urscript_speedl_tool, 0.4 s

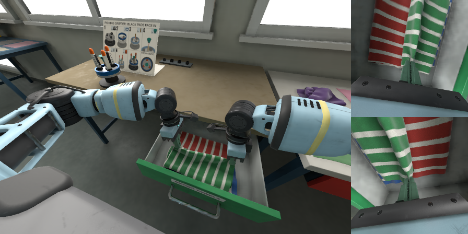R 216 433 198, 15 97 -18, 37 12 92, 2. L 9 433 268, 20 96 -20, -37 -12 -92, 2. Base. Head 20 45. Camera 1160, 0 71 71, 100 0 0

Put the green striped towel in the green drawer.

speedl(in_tool([0.004, 0.026, 0.020, 0.01, 0.00, 0.00]), a=5) # right
rq_move(248) # right
speedl(in_tool([-0.005, -0.026, 0.021, -0.03, 0.01, 0.00]), a=5) # left
rq_move(248) # left
set_base([0.000, 0.000, 0.000])
set_head([0.00, 0.00])
